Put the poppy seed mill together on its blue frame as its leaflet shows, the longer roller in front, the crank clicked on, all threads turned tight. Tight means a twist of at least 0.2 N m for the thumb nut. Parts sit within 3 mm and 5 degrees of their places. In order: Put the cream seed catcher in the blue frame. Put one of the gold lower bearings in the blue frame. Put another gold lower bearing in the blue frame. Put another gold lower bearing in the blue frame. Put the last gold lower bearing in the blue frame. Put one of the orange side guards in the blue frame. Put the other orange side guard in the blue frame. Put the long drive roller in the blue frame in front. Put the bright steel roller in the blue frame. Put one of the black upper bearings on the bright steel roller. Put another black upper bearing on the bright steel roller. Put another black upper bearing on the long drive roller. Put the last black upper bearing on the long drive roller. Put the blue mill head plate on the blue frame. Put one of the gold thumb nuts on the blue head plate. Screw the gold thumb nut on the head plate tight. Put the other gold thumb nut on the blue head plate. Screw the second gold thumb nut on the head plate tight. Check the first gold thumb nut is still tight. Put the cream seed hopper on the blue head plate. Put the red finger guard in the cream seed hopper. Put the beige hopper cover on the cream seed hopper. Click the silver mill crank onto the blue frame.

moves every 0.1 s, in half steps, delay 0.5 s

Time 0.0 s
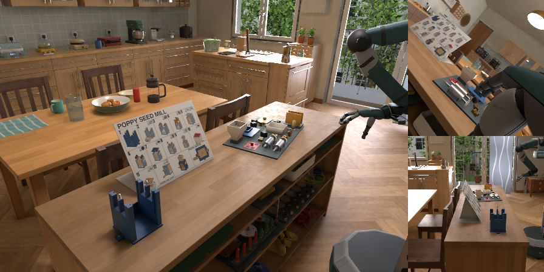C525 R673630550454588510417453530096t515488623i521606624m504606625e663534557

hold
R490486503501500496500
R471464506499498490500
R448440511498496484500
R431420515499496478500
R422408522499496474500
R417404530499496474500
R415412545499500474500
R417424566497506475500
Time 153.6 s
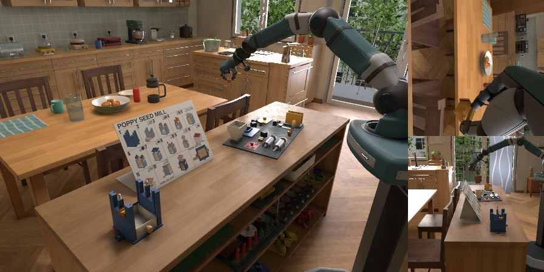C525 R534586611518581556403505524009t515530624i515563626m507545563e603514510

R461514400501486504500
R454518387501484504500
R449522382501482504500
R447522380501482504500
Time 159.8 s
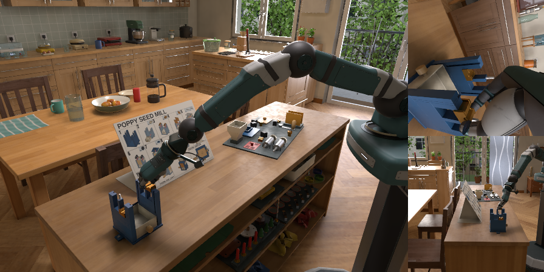C525 R456632441468584543426506433009t515529624i515562626m507545563e565535447

R500528500
R500518500
R500510500
hold
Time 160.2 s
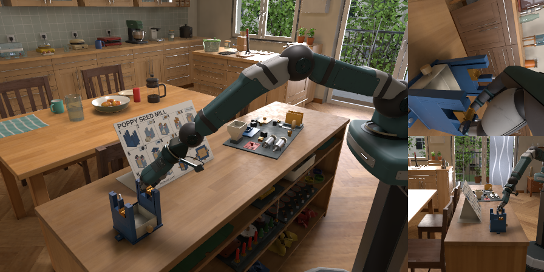C525 R456636441468584543426506433009t515529624i515562626m507545563e564537447

hold
Rt501505499i501494498
Rt501500500i500499500
Rt500498500i500502500
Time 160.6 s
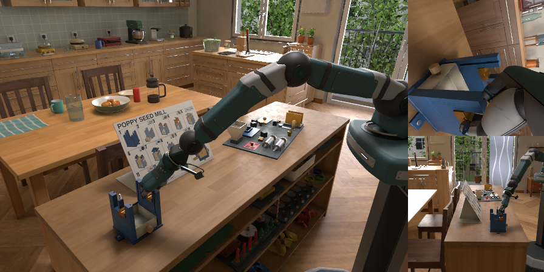C525 R456642441467584543426506433009t515529624i515562626m507545563e563541447

Rt500496500i500504500
Rt500495500i500508500m500500502
Ri500506500m500497504
Rt500499500m500498508
Rm500499507
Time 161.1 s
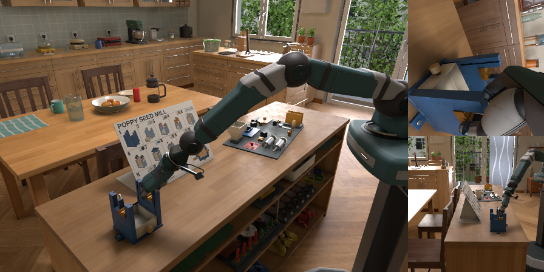C525 R456642441467584543426505433011t515528624i515562626m507545563e563541447

R500490500m500501506
R500472500m500500502
R500450500i500499500m500500502
R500434500m500501502
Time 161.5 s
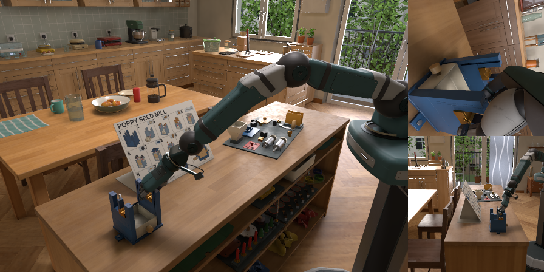C525 R456642441467584543426506433019t515523624i515570626m507544565e563541447

R500434500
R502448500
R500466500
hold
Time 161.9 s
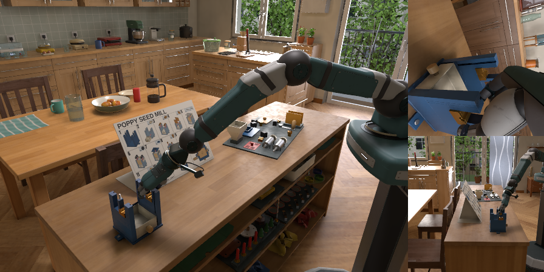C525 R456639441467584543426505433018t515523624i515570626m507543572e563539447

R500498502
hold
hold
R503478508500502500500t500498500i500502500
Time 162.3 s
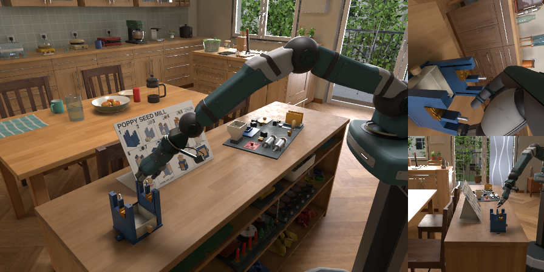C525 R456626441467584542426505432018t515523624i515570626m507544574e567531448

R509458523498504500500
R522462561498512498500
R532478597496518497500
R537490618496522497500
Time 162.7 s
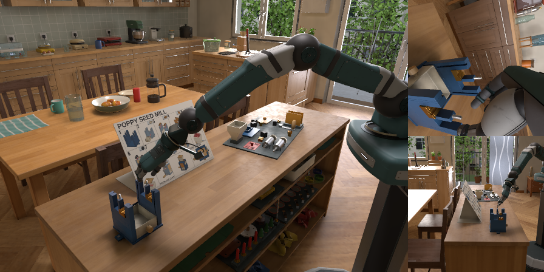C525 R456624441467584543426505433018t515523624i515570626m507544574e567530448

R542496625496522497500
R542498627496524497500
R542498628497524496500
R541498630497524496500
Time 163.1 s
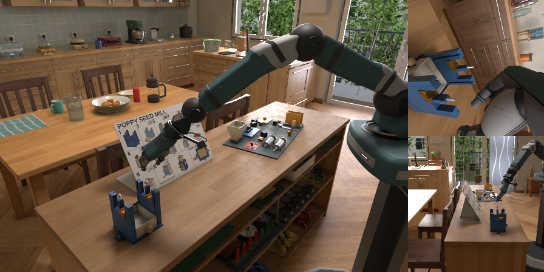C525 R460618450471585543422505437021t515522624i515572626m507544574e570524451

R541500630496526497500
R544500629496526497500
R548500627496526497500
R554500626496526497500
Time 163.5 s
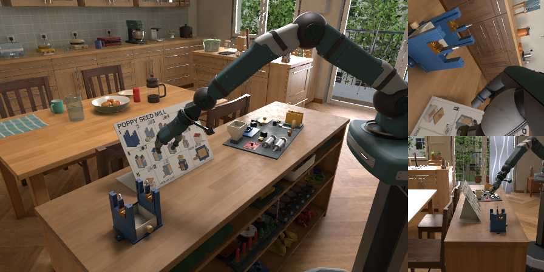C525 R469617477480587545412505452021t515522624i515572626m507544574e574517461

R558498625498526498500
R563498621498526498500
R569500618496526497500
R574500615496526499500
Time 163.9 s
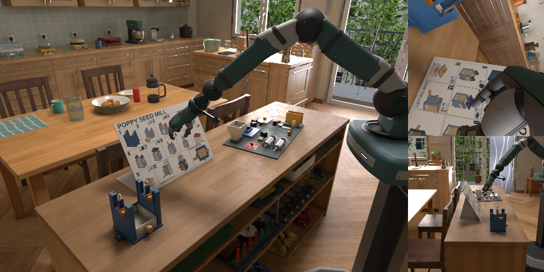C525 R479617504491589545405505470021t515522624i515572626m507544574e578514472

R578500613496526499500
R583500608496526499500
R587498604496526499500
R594498601496526499500
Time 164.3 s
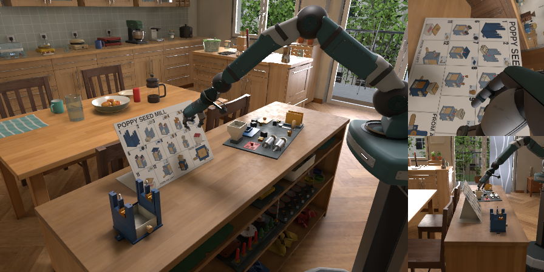C525 R492617530501590544401506489021t515522624i515572626m507544574e583513483

R598498596496528499500
R603500590496528499500
R606500586496526499500
R608500583496526499500
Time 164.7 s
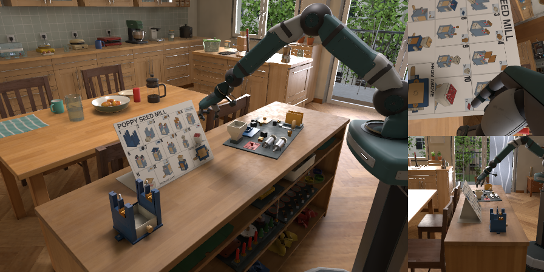C525 R510617553509591540401506509021t515522624i515572626m507544574e589511492

R613500577496528499500
R618498572496528499500
R618498568496528499500
R621500562496528501500
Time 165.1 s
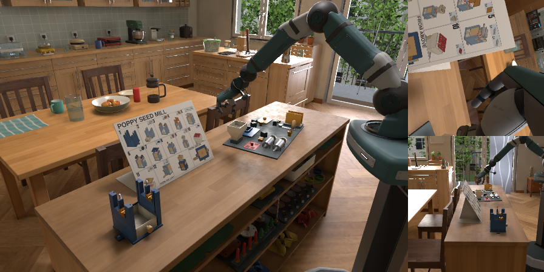C525 R531617573517593534405507529021t515522624i515572626m507544574e598509500

R626500557496528501500
R628500551496528501500
R629498545496528501500
R632498539496528501500
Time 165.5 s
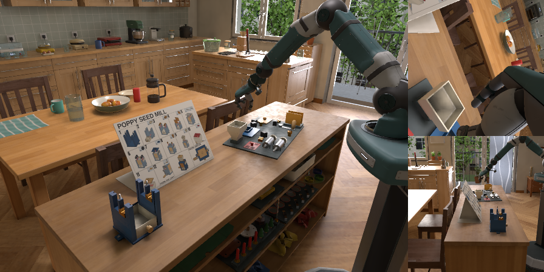C525 R556617589523594526413508548021t515522624i515572626m507544574e608508507

R633500532496528501500
R636500524496528501500
R637500518496528501500
R638500512496530501500
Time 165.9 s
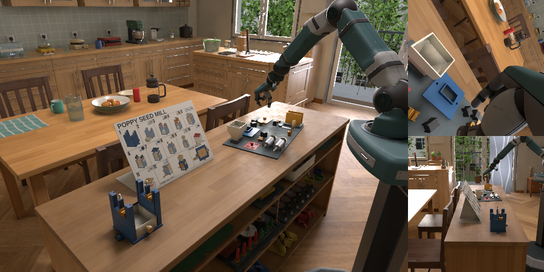C525 R583617600527595517425509566021t515522624i515572626m507544574e618507512

R638498506498530502500
R639498502498530502500
R637500500496530501500
R637500500496530501500
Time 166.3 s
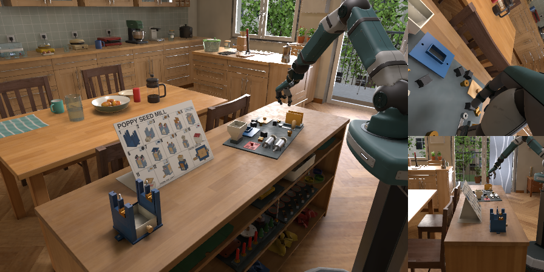C525 R611617605528596508441511580021t515522624i515572626m507544574e630505515

R637500500498530502500
R631500497498528502500
R617500497498524502500
R591500498498518502500
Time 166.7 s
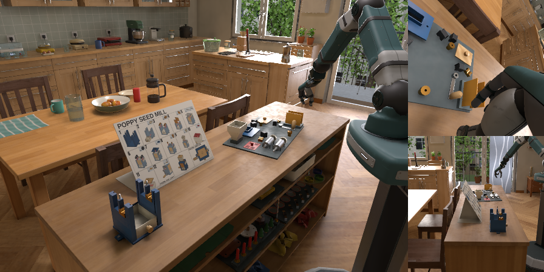C525 R640617606527596499461512591021t515522624i515572626m507544574e641504515

R565498498500512500500
R536498499500506500500
hold
hold
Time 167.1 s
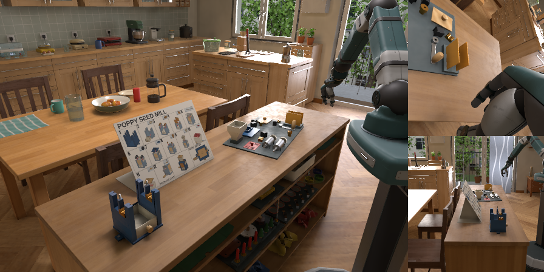C525 R668617605524597491482513597021t515522624i515572626m507544574e653505515

R500502498500500500500
hold
R500500500 B500500505
B500500513
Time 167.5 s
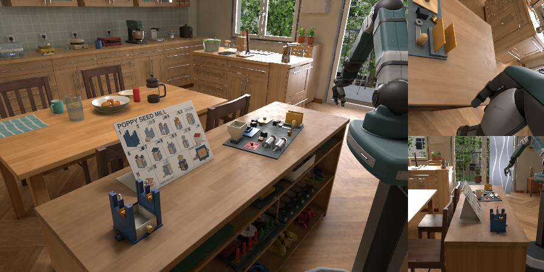C525 R680616605523597489489514598021t515522624i515572626m507544574e659506516

B500500523
B500500532
B500500540
R498500500 B500500548
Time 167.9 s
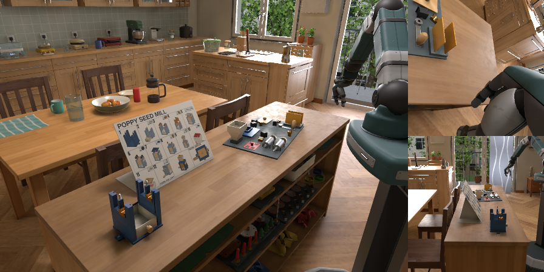C525 R680617605523597489489514598021t515522624i515572626m507544574e659506516

B500500555
B500500561
B500500567
B500500572
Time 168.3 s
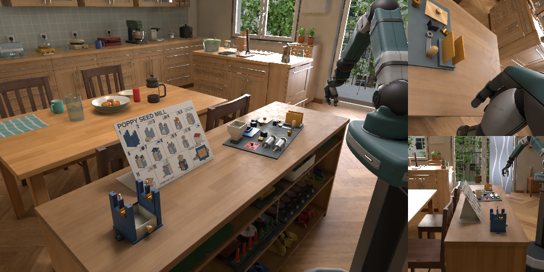C525 R668617606523597491482514597021t515522624i515572626m507544574e655506515

R498500500 B500500576
B500500578
B500500580
B500500580
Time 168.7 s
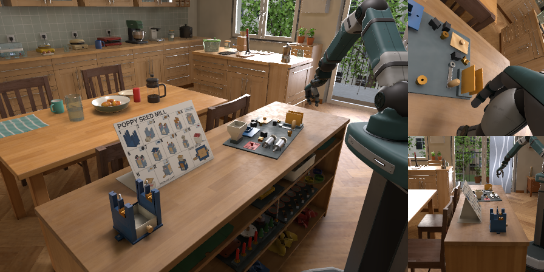C525 R641617605525597495465514593021t515522624i515572626m507544574e645506514

B500500580
B500500578
B500500576
B500500572
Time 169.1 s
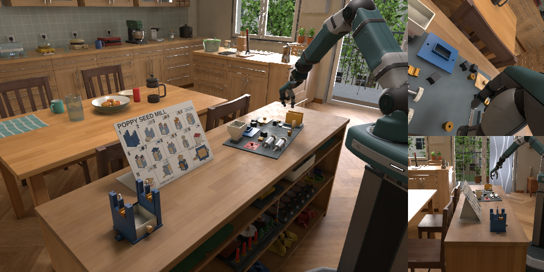C525 R606617596525597501444514582021t515522624i515572626m507544574e631506509

B500500567
B500500561
B500500554
R500498500 B500500547
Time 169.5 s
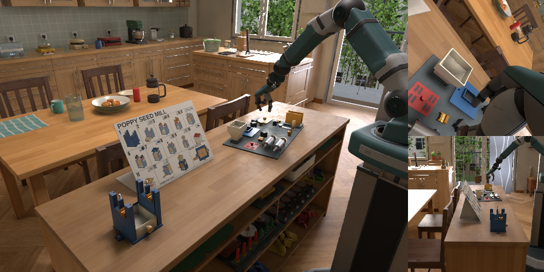C525 R573617579524597507426514566021t515522624i515572626m507544574e619506500

B500500540
R500500500 B500500531
B500500522
R502500500 B500500513
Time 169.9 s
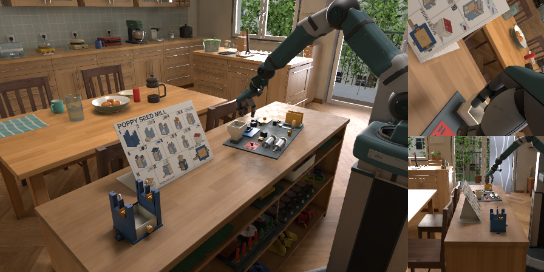C525 R550617559522597511415514550021t515522624i515572626m507544574e610506491

R502500502 B498500505
B491500500
B479500498
B466500498
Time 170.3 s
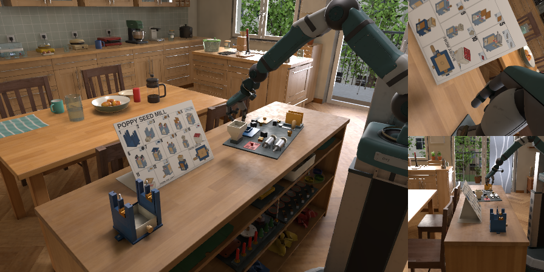C525 R539617547521597514410514540021t515522624i515572626m507544574e606506484

B455500498
B447500497
B441500497
B438500497
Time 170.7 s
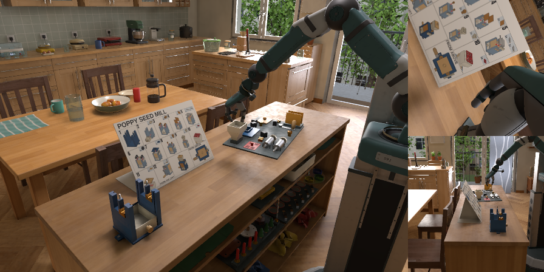C525 R539617547521597514409514539021t515522624i515572626m507544574e606506484

B438500497
B442500497
B448500497
B457500498
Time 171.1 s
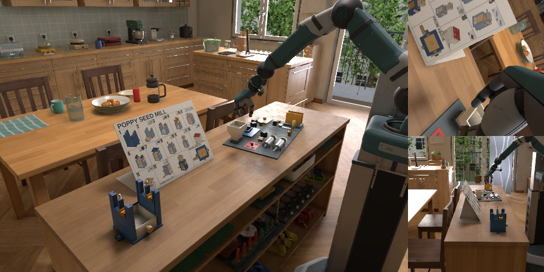C525 R551617565521597514409514540021t515522624i515572626m507544574e617506500

B468500499
B481500499
hold
hold
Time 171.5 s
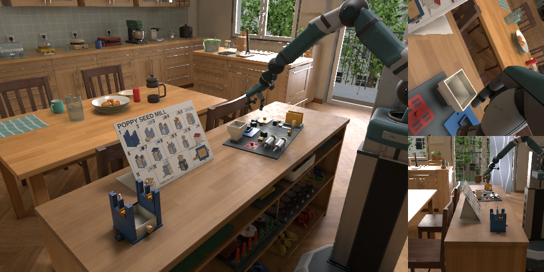C525 R568617587521597514409514540021t515522624i515572626m507544574e633506522

hold
hold
hold
hold
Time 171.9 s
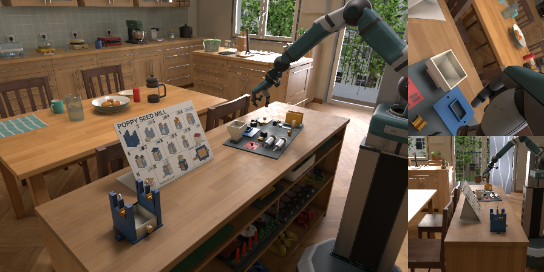C525 R575617598521597514410514541021t515522624i515572626m507544574e641506534

R500524498
R502550500
R502574502
R500590502
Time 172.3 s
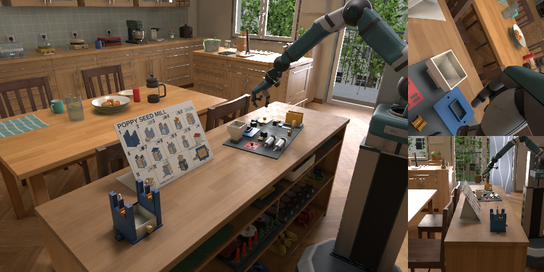C525 R575617597521597514410514541021t515522624i515572626m507544574e641506534

R502594500
R502588500
R502570500
R502548500
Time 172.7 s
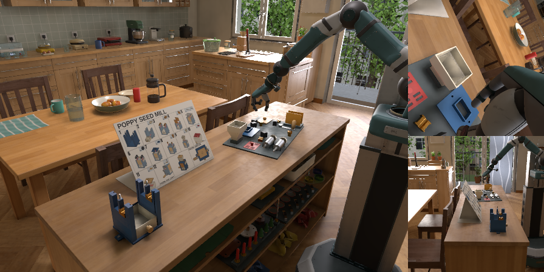C525 R575624597521597514410514541021t515522624i515572626m507544574e640509536

R500524498
hold
R500500500
hold
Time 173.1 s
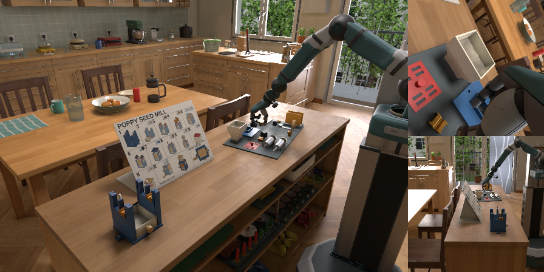C525 R575644598522597514410514541021t515522624i515572626m507544574e634520542

hold
hold
R510522501500502500500
R520546505500504500500
R518556504
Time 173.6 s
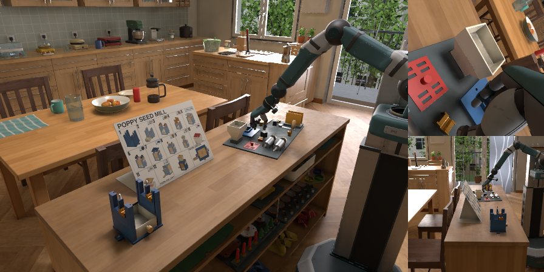C525 R576649597521597514410514541021t515522624i515572626m507544574e632525543

R512552504500502500500
R506542501
R502532500
R500516500
R502506498
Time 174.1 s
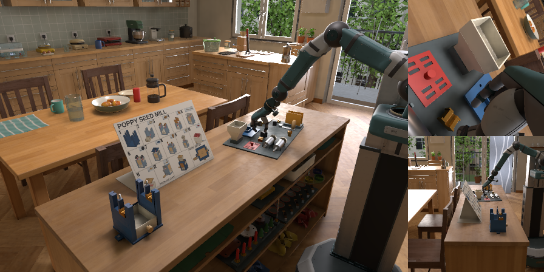C525 R578654598522597513410514542021t515522624i515572626m507544574e632528545

Ri500502500
hold
Rt500506500i500496500
Rt500505500i500497500
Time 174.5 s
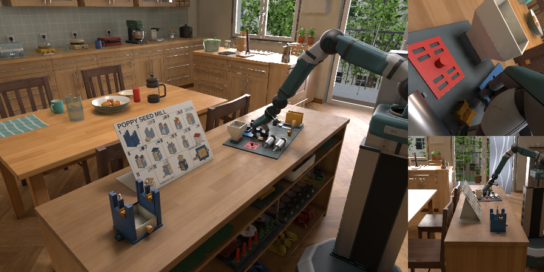C525 R579663598522597513411514543021t515522624i515571625m507544574e630534548

Rt500505500i500496500
Rt500504500i500495500
Rt500499500
Ri501494500
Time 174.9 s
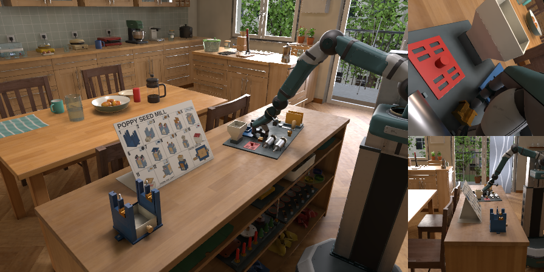C525 R579663598521597514411513543021t515522624i515571625m507544574e630534548

Ri501493500
Ri501493500
Ri501491499
Ri501490499
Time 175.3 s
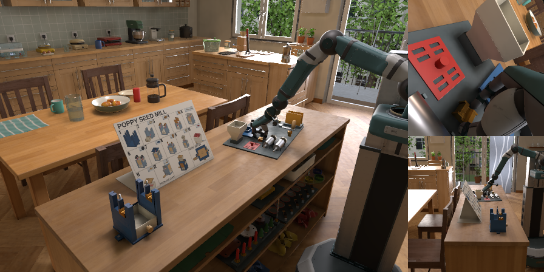C525 R579663598521597514411513543014t515527625i515569626m507544574e630534547

Ri501490499
Rt500502500i501496499
Rt500506499i501492497m500500499
Rt501510498i502489496m500500497
R504500499t501511497i502488496
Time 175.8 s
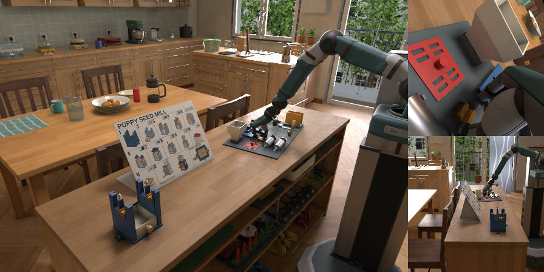C525 R578663598521597514411513543015t515525625i515566626m507544574e630534547

R502476498m500500497
R497450492500498500500t500508498i501490497m500500497
R477450463500492500500t500507499i501491498m500500497
R455468430500484500500t500506499i501492498m500500497
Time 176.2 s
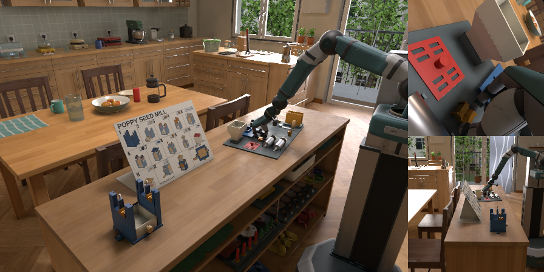C525 R579663598521597514411513543012t515526624i515562626m507544574e630535548

R443484412500480500500t501508498i502491497m500500497
R439494407500480500500t501510498i502491497m500500497
R440500405498480500500t501511498i502490497m500500497
R438502405498480500500i501489497m500500497
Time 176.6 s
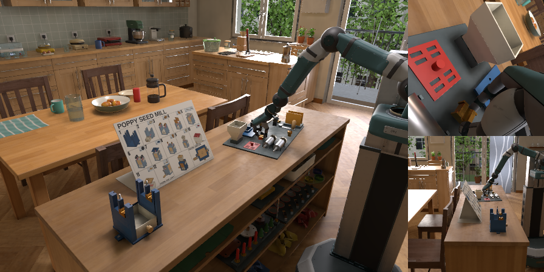C525 R579658598521597514410514542010t515527624i515561626m507544570e631530546

R441512410500480500500t501511497
R450524421500482500500m500501498
R468540449500490500500
R487550478500496500500
